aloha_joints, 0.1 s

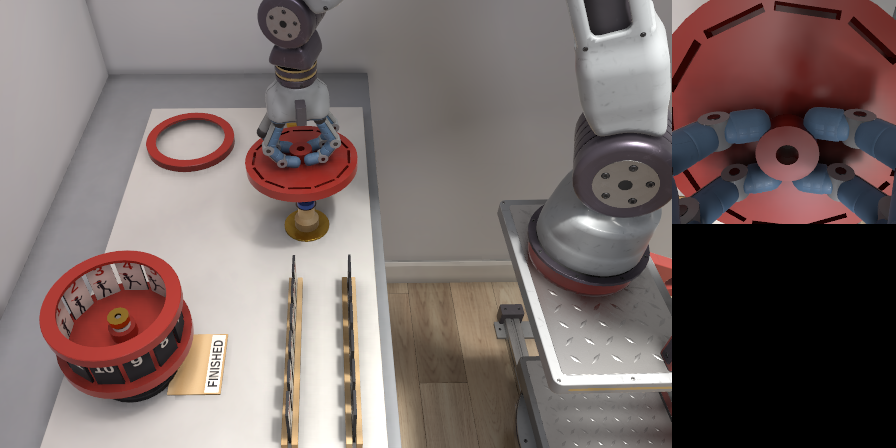R joints 18 19 120 0 41 154, 714 -143 174, 1 0 -100, -99 -13 -1, 18, tips 19 -15 130, 18 20 132, -18 12 129, -18 -9 131. Torso joints 411. Base. Camera 677 619 807, -2 -70 -72, -100 3 0
[0.319, 0.326, 2.087, -0.001, 0.722, 2.689, 0.15, 0.019, -0.015, 0.130, 0.018, 0.020, 0.132, -0.018, 0.012, 0.129, -0.018, -0.009, 0.131, 0.411, 0.000, 0.000, 0.000]

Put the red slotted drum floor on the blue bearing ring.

[0.322, 0.339, 2.108, -0.004, 0.695, 2.688, 0.03, 0.018, -0.008, 0.127, 0.018, 0.005, 0.124, -0.018, 0.004, 0.124, -0.018, 0.004, 0.122, 0.411, 0.000, 0.000, 0.000]
